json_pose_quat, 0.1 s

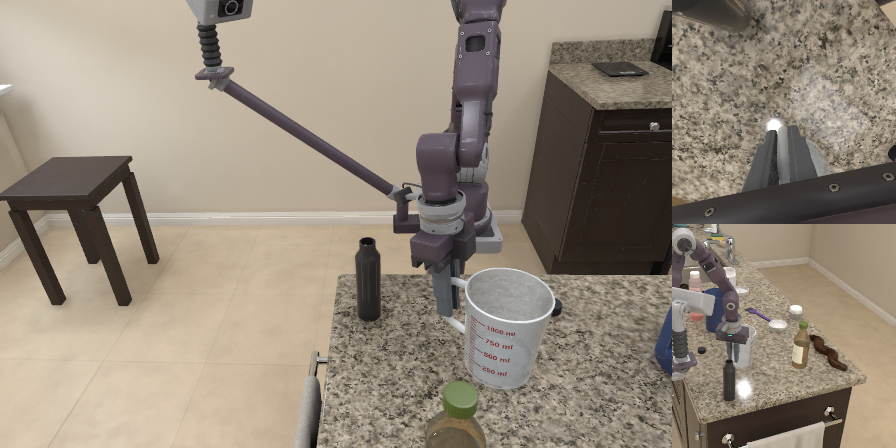R 375 -54 987, 8 11 -99, -81 58 0, 12. Camera 974 -159 1503, -85 -10 -52, -8 100 -6
{"arm": {"position": [0.375, -0.054, 0.987], "rotation": [0.062, -0.457, 0.887, 0.032], "gripper": 0.012}}

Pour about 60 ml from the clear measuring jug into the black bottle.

{"arm": {"position": [0.375, -0.053, 0.986], "rotation": [0.061, -0.456, 0.887, 0.033], "gripper": 0.039}}
